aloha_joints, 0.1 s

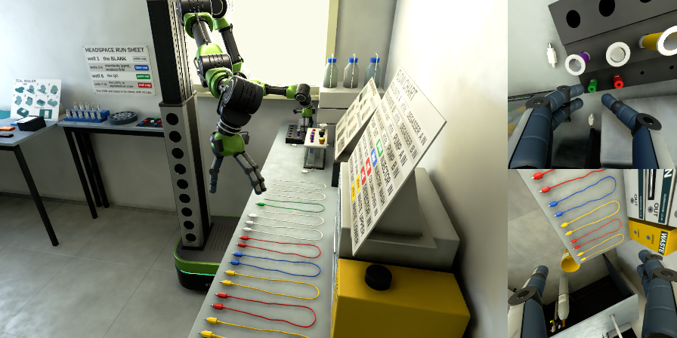R joints 65 58 40 -25 -108 -46, 341 -879 322, 17 -27 -95, 91 -33 26, 126, tips 0 -75 146, 12 74 147, -12 74 147. L joints -11 9 78 -32 -76 -95, 547 170 67, 5 -15 -99, 39 91 -12, 25, tips 0 22 145, 12 -20 147, -12 -20 147. Torso joints 825. Base. Camera 499 -1583 757, -13 87 -47, 99 13 -3
[-0.184, 0.151, 1.369, -0.559, -1.325, -1.663, 0.20, 0.000, 0.022, 0.145, 0.012, -0.020, 0.147, -0.012, -0.020, 0.147, 1.139, 1.004, 0.696, -0.444, -1.882, -0.796, 1.00, 0.000, -0.075, 0.146, 0.012, 0.074, 0.147, -0.012, 0.074, 0.147, 0.825, 0.000, 0.000, 0.000]

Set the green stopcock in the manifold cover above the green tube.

[-0.188, 0.163, 1.289, -0.570, -1.270, -1.623, 0.20, 0.000, 0.022, 0.145, 0.012, -0.020, 0.147, -0.012, -0.021, 0.147, 1.139, 1.004, 0.694, -0.444, -1.881, -0.795, 1.00, 0.000, -0.075, 0.146, 0.012, 0.074, 0.147, -0.012, 0.074, 0.147, 0.825, 0.000, 0.000, 0.000]
